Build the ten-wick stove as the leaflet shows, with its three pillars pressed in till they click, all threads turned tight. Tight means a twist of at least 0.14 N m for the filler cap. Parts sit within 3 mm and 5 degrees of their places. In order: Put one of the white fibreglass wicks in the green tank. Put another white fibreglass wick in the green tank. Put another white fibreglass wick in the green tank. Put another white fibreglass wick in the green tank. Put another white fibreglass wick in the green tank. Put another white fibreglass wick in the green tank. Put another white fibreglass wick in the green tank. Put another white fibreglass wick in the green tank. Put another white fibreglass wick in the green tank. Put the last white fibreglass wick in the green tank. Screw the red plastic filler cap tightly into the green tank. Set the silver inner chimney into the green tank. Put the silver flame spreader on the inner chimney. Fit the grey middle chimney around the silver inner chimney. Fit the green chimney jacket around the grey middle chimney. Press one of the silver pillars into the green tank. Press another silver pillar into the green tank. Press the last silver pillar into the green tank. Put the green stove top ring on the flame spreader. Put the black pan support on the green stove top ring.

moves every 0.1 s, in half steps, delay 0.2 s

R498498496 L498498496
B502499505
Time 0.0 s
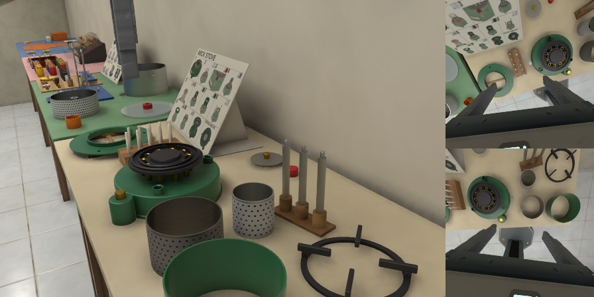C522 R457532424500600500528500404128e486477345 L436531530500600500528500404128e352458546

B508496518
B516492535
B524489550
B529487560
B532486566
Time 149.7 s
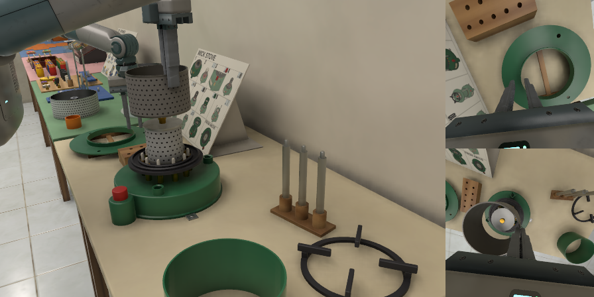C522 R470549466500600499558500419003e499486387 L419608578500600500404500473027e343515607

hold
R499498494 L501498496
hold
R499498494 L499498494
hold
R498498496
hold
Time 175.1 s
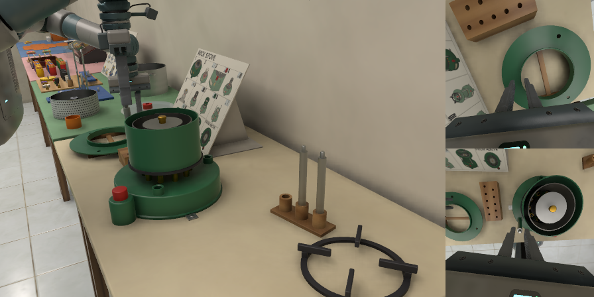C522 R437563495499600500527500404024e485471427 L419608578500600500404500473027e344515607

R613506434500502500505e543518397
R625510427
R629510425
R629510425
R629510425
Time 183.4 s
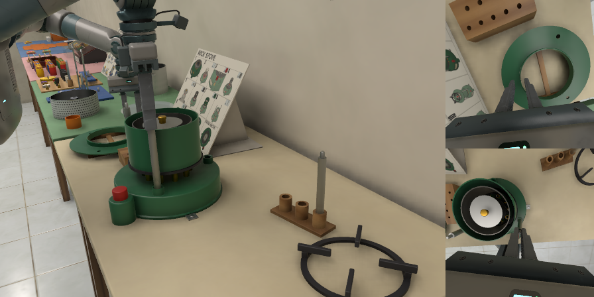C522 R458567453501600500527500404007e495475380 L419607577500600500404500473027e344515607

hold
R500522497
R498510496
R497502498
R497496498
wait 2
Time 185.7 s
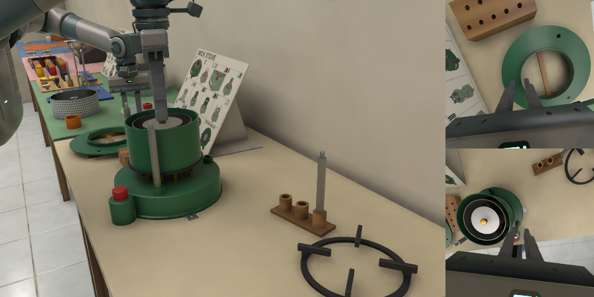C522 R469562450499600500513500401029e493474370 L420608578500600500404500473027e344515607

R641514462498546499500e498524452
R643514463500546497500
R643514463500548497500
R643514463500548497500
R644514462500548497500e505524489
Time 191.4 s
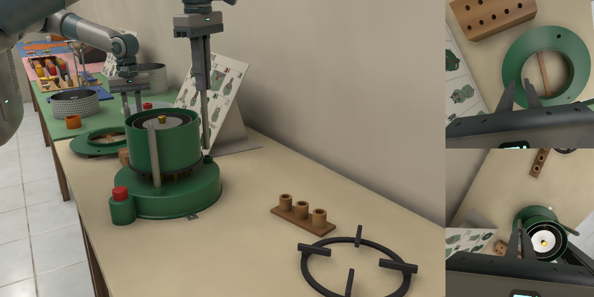C522 R484558493500600500444500417007e491472410 L420608578500600500404500473027e344515607

hold
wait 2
R500510497
R502522497
R502534497
R500536497
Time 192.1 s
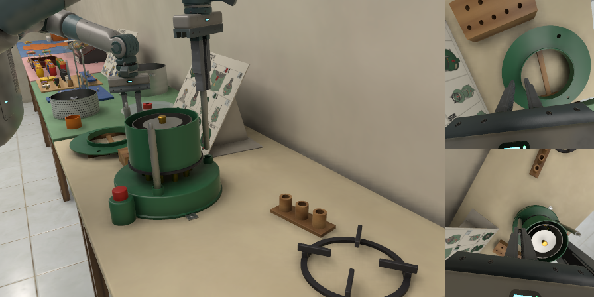C522 R484559493500600500444500417007e491473410 L420608578500600500404500473027e344515607

R500536497
R498534496e504516508
R498532496
R497530498
R498528499
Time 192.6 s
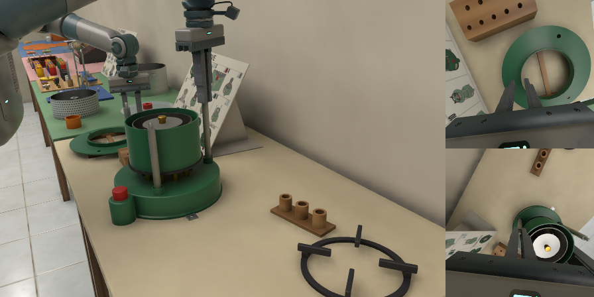C522 R485567493500600500444500417007e492477411 L420608578500600500404500473027e344515607

R498532499502500501500
R500534497
hold
hold
hold
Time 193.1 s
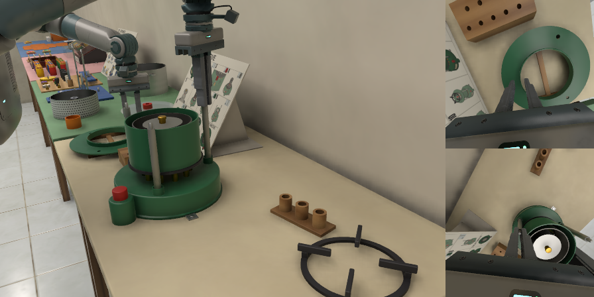C522 R485567493500600500444500417007e493477412 L419607577500600500404500473027e344515607

hold
R500522497
R500510497
R500502497
R498496496
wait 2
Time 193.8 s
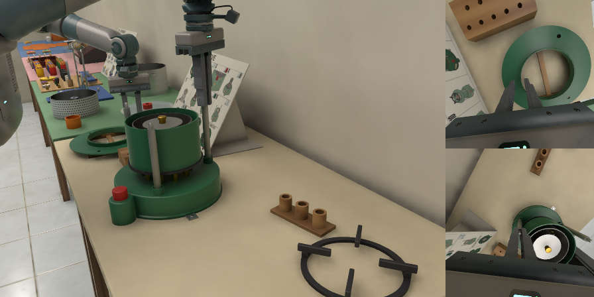C522 R485567493500600500444500417007e493477411 L420608578500600500404500473027e344515607

R498496499
hold
hold
R498496499500500500516 L496512492
L494524488
L494532488
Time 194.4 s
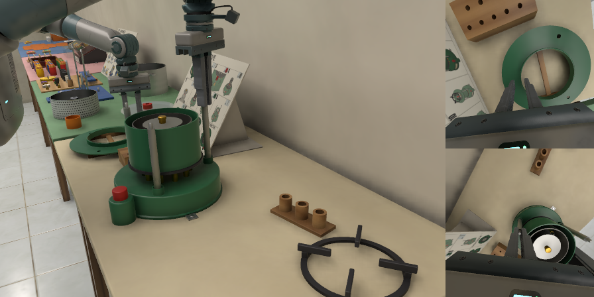C522 R485567493500600500444500417008e493477411 L420608578500600500404500473027e344515607

L496530492
L496520495
L500510497
hold
L498500499500500500474
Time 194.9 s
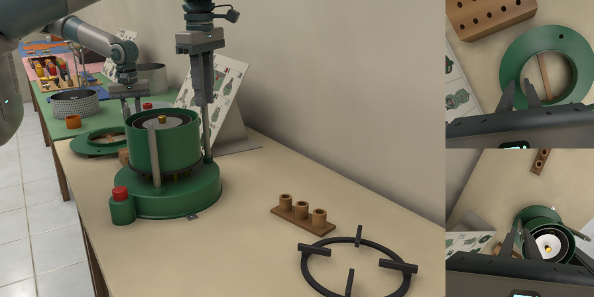C522 R485567493500600500444500417023e493477411 L419613576500600500404500473027e346516608

hold
hold
hold
L498494499
L498478499
R498494496 L500454497
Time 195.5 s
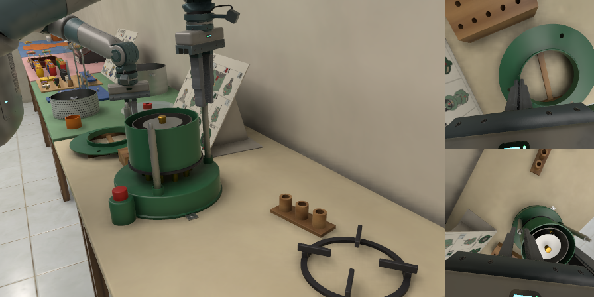C522 R485567493500600500444500417023e493477411 L419613576500600500404500473002e346516608

R498476496 L498418496
R500458493 L498386496
R513454479501498498500 L498366496
R527464463 L498356496
R548494438500496500500e512502442 L500354493
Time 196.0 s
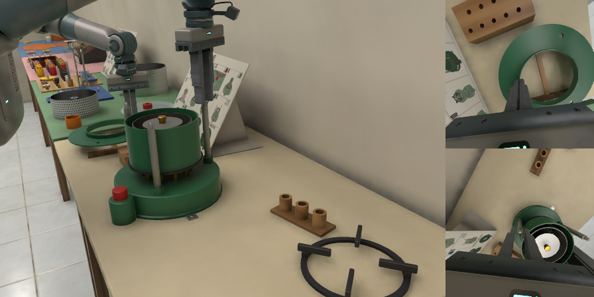C522 R485563493500600500444500417023e492475409 L419601577501600500404501473002e341515607

R564520418500494500508e519518427 L506354485
R576540402500494500500e524532413 L518362469
R582550394500492500500e524540406 L530372448
R584554391e519540405 L545392424500498500500
R584556391500492500500 L558416406
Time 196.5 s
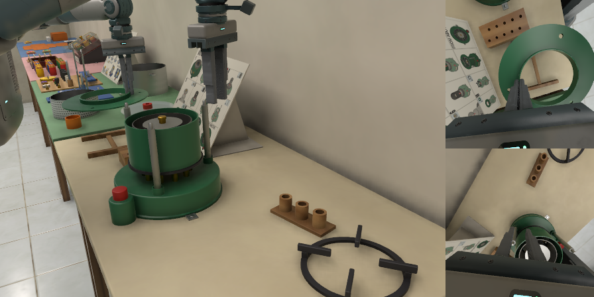C522 R496564480500600500447500415031e496478394 L421573574501600500404501472002e344511607

R584554391 L567442391
R584554391500492500500 L572462384499498502500e650428491
R586552389 L577474378
R586554389498492499500 L577480378
R584554391 L578482376499498502500
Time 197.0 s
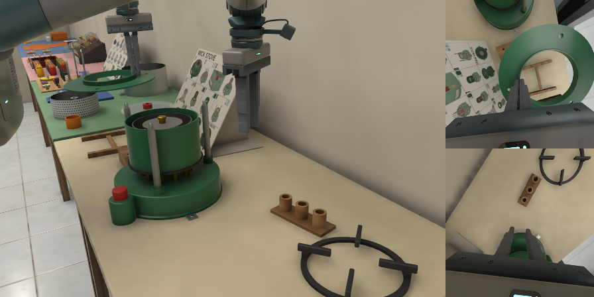C522 R513575458500600501451500413031e498487375 L433559555501600500404501471002e370497607

R584554391500492497500e497542433 L578484376e661442449
R584554391e496540438 L578484376e658446437
R586552389501492498500 L578484376e652450427
R584554391500492500500 L576484375500498500500e648458420
R584552391498492499500 L578482376e640462414
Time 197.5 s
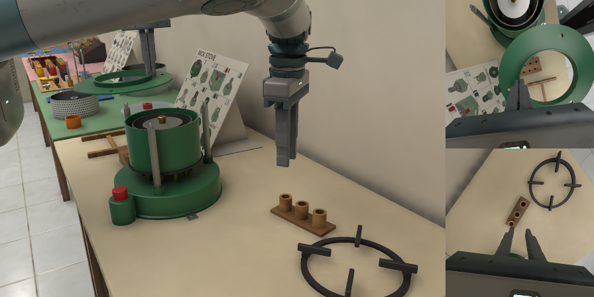C522 R531587437500600500455500411031e497495360 L449556531500600500405501469002e401485597

R584554391498494499500 L578482376e633466406
R584552391500494497500 L578482376497498500500e622468401
R584554391500494497500 L577484378
R582552394500494497500 L576486379
R576548402 L566498392
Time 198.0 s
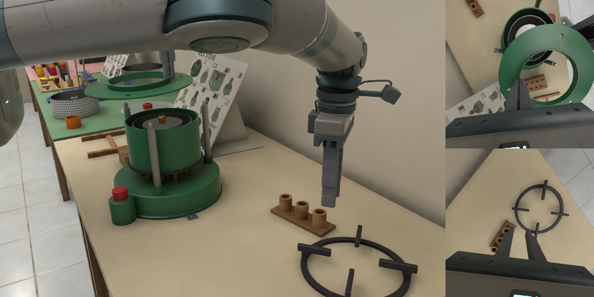C522 R549598415500600500460500408031e496504352 L465553507500600501405501468002e427478579

R568542413 L556512410
R550530435498498499500 L538522438
R533520455 L519526467
R516508477 L507520488
R507502490
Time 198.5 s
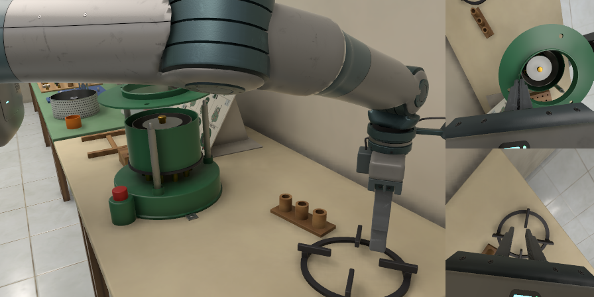C522 R563607397500600501462500407031e496512351 L478555487501600500405501467002e441478564

hold
hold
L497498500500500503500
hold
hold
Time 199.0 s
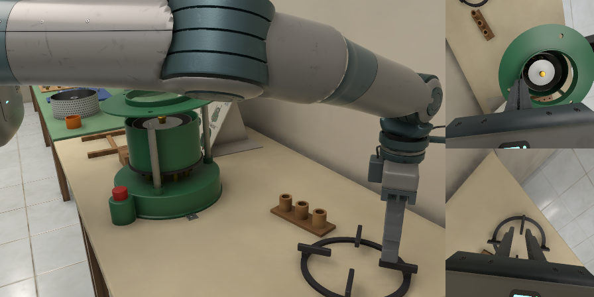C522 R565608395500600500462500407031e496513351 L478557487501600500405501468002e442479563

hold
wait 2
L495496504
R498496503 Le498498503
hold
L495496504
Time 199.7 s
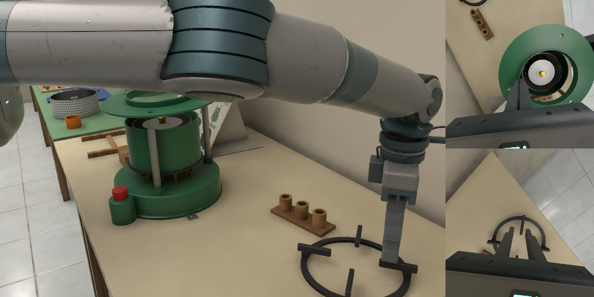C522 R565608395500600500462500407031e496513351 L478557487501600500405501468002e442479563

R496496502
hold
hold
L495506496496500505500
L495518494498500506500
L495528494498500506500
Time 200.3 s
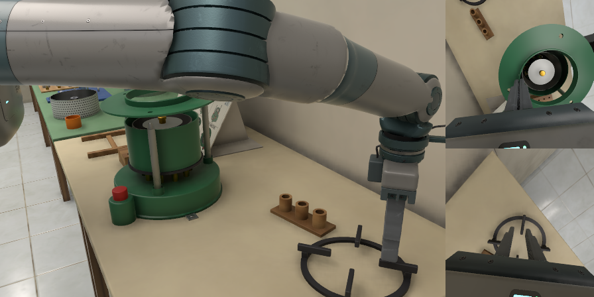C522 R565608395500600500462500407031e496513351 L478557487500600500405501468002e442479564

L496530495
L497528498498500503500
L496526499
L496520499
L496514499
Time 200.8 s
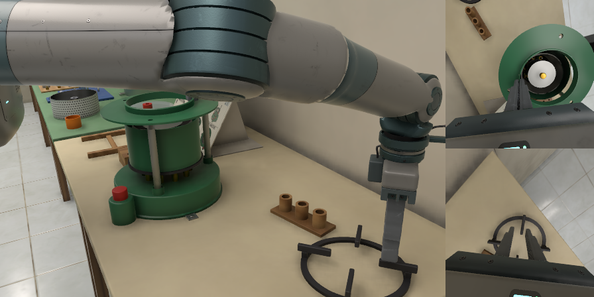C522 R565608395500600500462500407031e496513351 L478563486498600499405498468002e444483563

L497506500
hold
hold
R492510494 L497500500500500500516
R489524492
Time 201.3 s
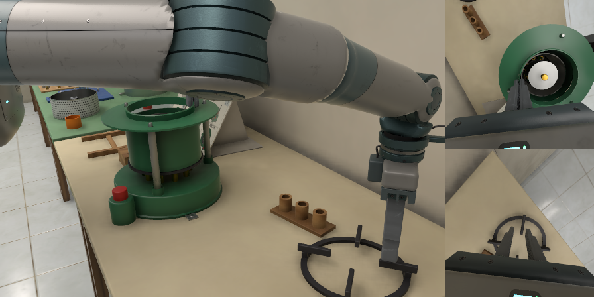C522 R565608395500600500462500407031e496513351 L478566486498600499405498468002e444484563

R488536489
R492536494
R494524498
hold
R496502502 L496498502
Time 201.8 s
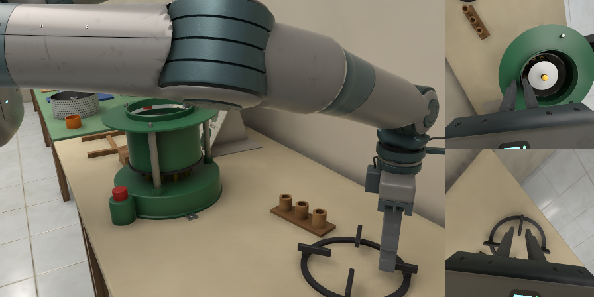C522 R563614394500600500462500407031e496516350 L478566486498600499405498468018e445485563

R497498500500500500468
R497498500
hold
hold
R497494500
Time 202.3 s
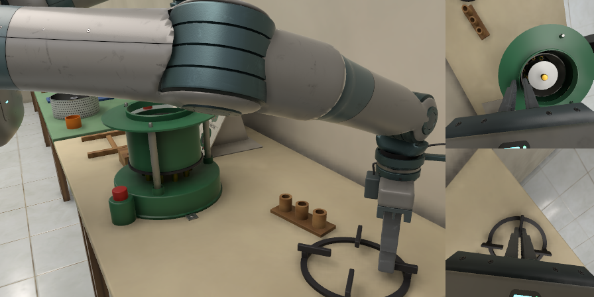C522 R563615394500600500462500407007e496516350 L478566486498600499405498468018e445485563

R497476500
R497448500 L497494500
R498408503e496452495 L496476502
R496376502e494438491 L498456506
R496356502e493430492 L506446526
R496346499e490428493 L517450552
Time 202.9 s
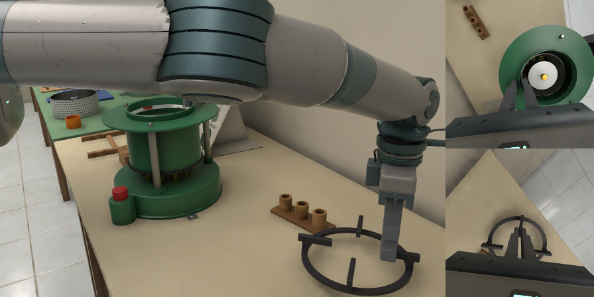C522 R563604394501600500463500407007e495510348 L478563486498600499405498468018e444483563

R496344502e490430497 L535466585500500497500
R494344505502502501500e490430503 L545486612500500497540e456510557
R485346511502506501500e490432503 L553500630501500496540
R469352522502510501500e488430503 L554506636501500498540
R445370539499514502500 L549508630501500498500
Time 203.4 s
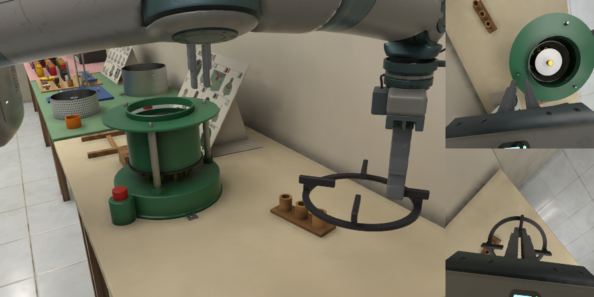C522 R563574394500600501462501408007e492495346 L485557502499600499405499468051e436482572

R422394557499520502500 L542510615
R400424573499522502500 L530516584
R387452584502524501500 L518520553
R379474588502526501500e491464506 L508518526
R375486590500526503500
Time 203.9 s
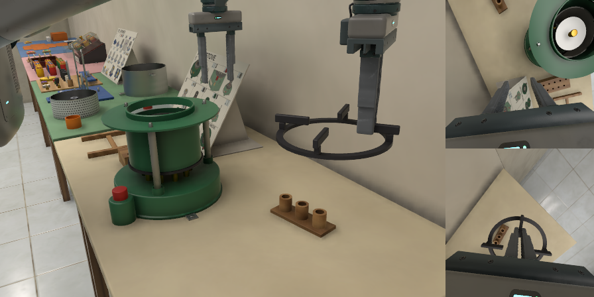C522 R548554406501600500450500414007e488483344 L493560523499600499405499468060e430487580

R374490591500526503500 L500504503
R373494593500526503500 L499500502501500498500
R375494594502526501500e505470538
R375494594502526501500e506466549
R373494593502526504500e506464556
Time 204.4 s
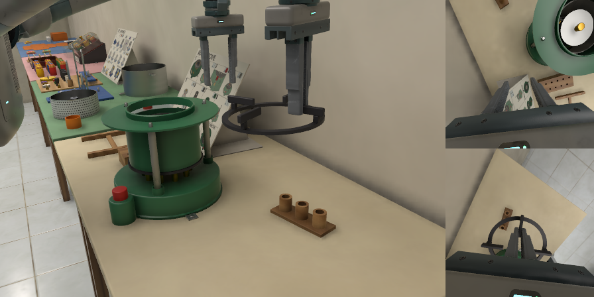C522 R524552424501600500435500424007e487476347 L494562524500600500405500468060e430488580

R372494595502526504500e507464565
R373494593502528504500e507464575
R375494594502528501500e506462584
R375494594502526501500e503460591
R375494594502526501500e501460597
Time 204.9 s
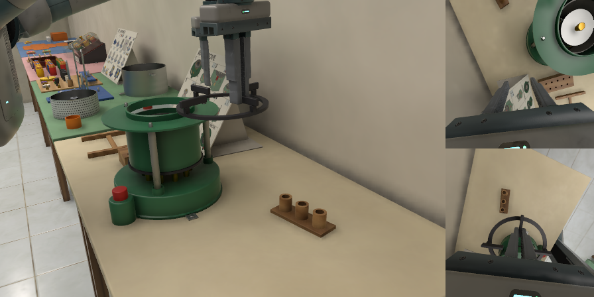C522 R500551442501600500421500438007e488467360 L494562524500600500405500468060e430488580

R376494593502524501500e496458604
R375494590503522502500e491460607
R384496584502516501500
R397498573
R424508553500506503500
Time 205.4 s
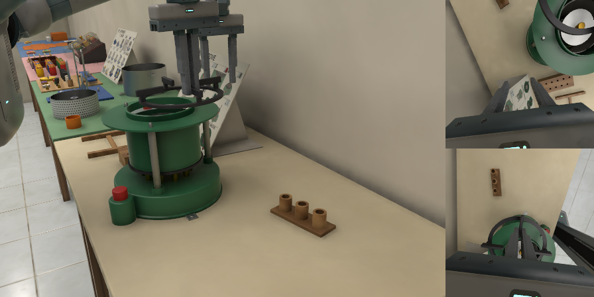C522 R478551459501600500413501451007e487459376 L494562524500600500405500468060e430488580

R451514533
R475514517
hold
L498498496
hold
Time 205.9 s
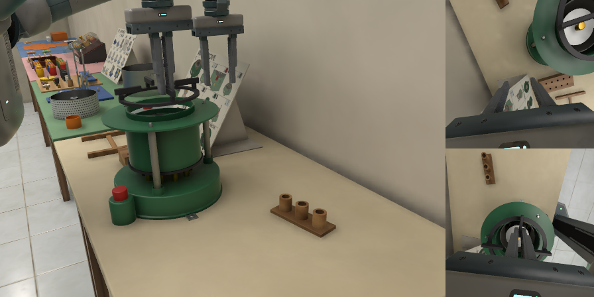C522 R466553468500600499411500454007e485456391 L494562525500600500405500468060e430488580

R497498498503500500500
hold
hold
hold
hold
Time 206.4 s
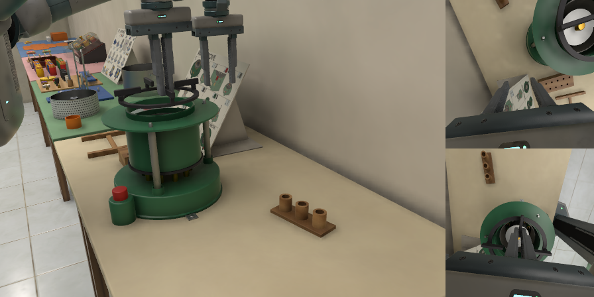C522 R465553468500600500411500454007e485456391 L494562524500600500405500468060e430488580

hold
R498498496 L498498496
L499498494
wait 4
R498506499502498501500
R499516502503498502500
R499526502
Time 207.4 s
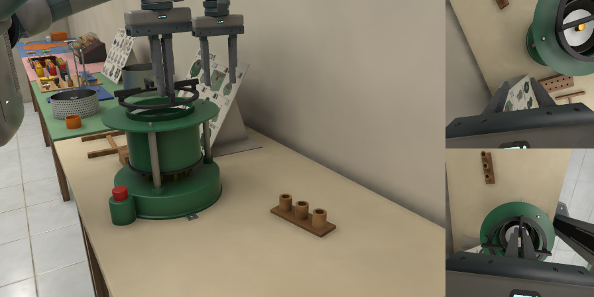C522 R466554468500600500411500454007e486456391 L494562524500600500405500468060e430488580

R499530502
R498530499502500501500
R498526499e507516510
R498520499
R498514499
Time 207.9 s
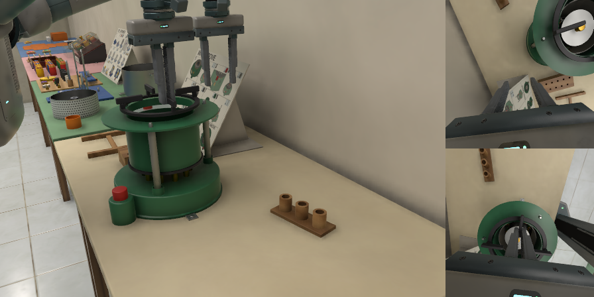C522 R466559468499600501411500454007e488460392 L494562524500600500405500468060e430488580

hold
hold
hold
R498502499500500500517 L500498497
hold
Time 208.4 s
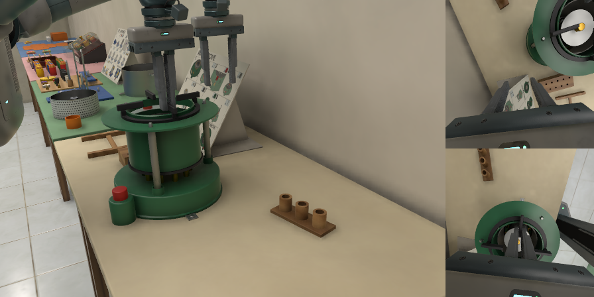C522 R466562468500600500411500453007e488460393 L494562524500600500405500468060e430488580

hold
hold
R498494496
R498480496
R496462495
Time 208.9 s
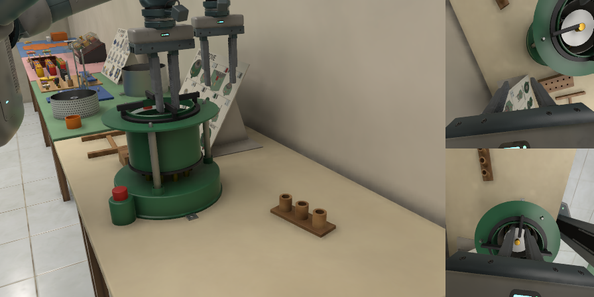C522 R466562469500600500411500453024e488461394 L494562524500600500405500468060e430488580

R489450482
R479444465
R464444437
R452442416500500500540e474462420
R444444400500500500540e468460408
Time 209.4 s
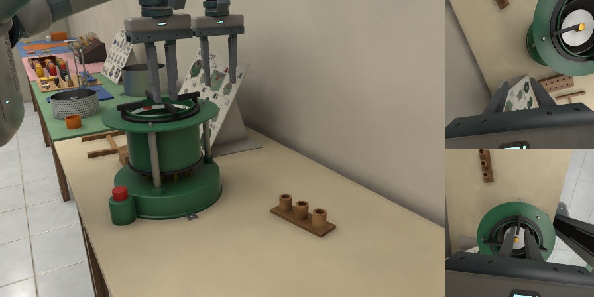C522 R464555466500600501411500454024e485456387 L494562524500600500405500468060e430488580

R441444398500500500528e463462404
R445450406
R453458419
R464468437497500500500
R475478457
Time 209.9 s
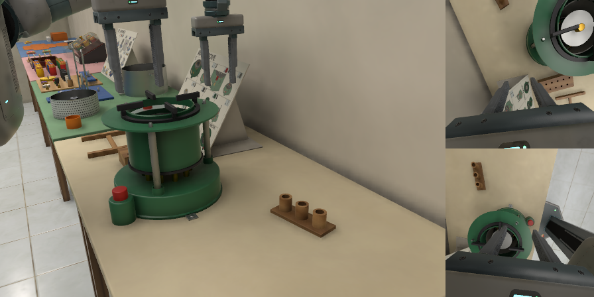C522 R454544447500600501411501454070e478448369 L494562524500600500405500468060e430488580

R484486474
hold
hold
hold
hold
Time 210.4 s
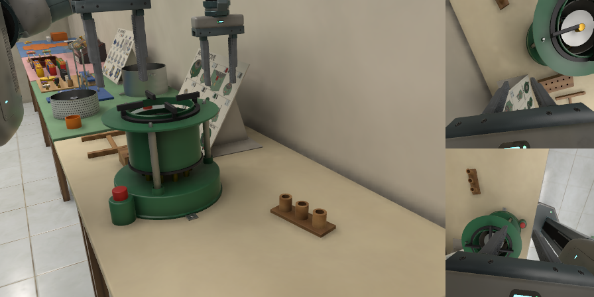C522 R450540440500600500411500454070e476447363 L494562524500600500405500468060e430488580

hold
hold
hold
hold
hold
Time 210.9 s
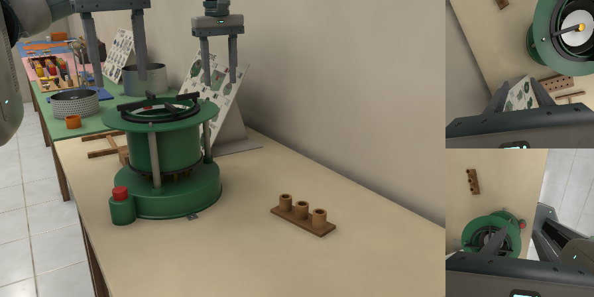C522 R450540440500600500411500454070e476447364 L494562524500600500405500468060e430488580

hold
hold
hold
hold
hold
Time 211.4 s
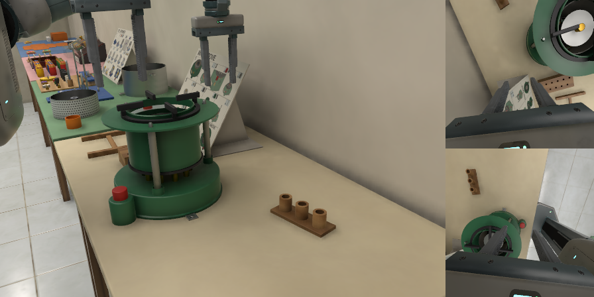C522 R450540440500600500411500454070e476447364 L494562524500600500405500468060e430488580

done
